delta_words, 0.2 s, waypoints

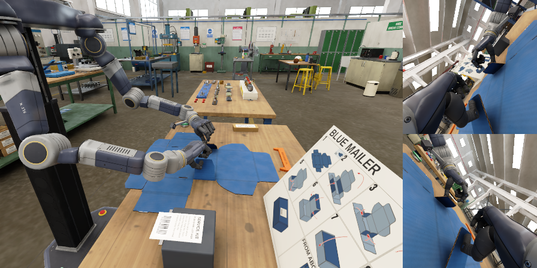R 17 403 659, 61 70 36, 32 -64 70, 11, tips 21 30 106, 17 68 108, 6 43 74, -10 40 67, -21 39 59. L 33 403 800, 51 70 -49, -16 64 75, 11, tips 20 -29 106, 17 -67 108, 6 -43 75, -10 -40 66, -22 -39 60. Base. Camera 1262, 0 41 91, 100 0 0

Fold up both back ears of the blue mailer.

R right 2 down 27 away 15 tipaway 0 open 3t499498501i500500501m500500500r500501500l501500500 L left 2 down 28 near 15 tipaway 0 open 3t499502501i500500500m500499500r500500500l501500500 B500500500
